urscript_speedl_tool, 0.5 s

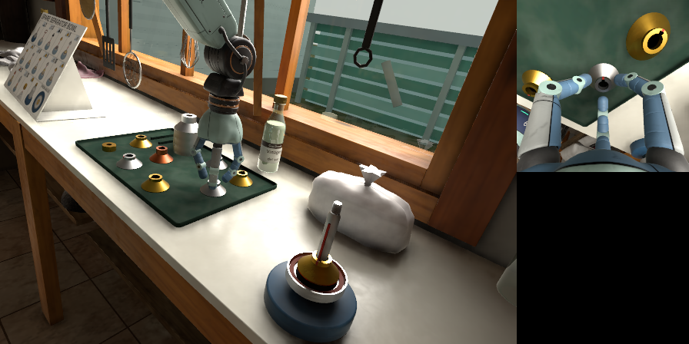R -46 313 626, -1 100 0, 88 1 -47, 38, tips 0 -27 147, 23 14 147, -23 14 146. Base. Camera 351, 7 41 91, 99 -16 0

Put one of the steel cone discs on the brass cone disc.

speedl(in_tool([0.001, 0.000, 0.012, 0.00, 0.00, 0.00]), a=5)
rq_move(204)
set_thumb([0.000, 0.013, 0.000])
set_index([-0.010, -0.006, 0.000])
set_middle([0.008, -0.004, 0.002])
set_base([0.000, 0.000, 0.000])
